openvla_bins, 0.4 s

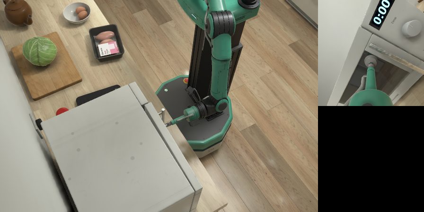R -6 90 1351, -89 39 -24, -24 5 97, 0. Camera 1404, 0 -53 -85

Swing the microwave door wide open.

184 111 138 129 151 150 0
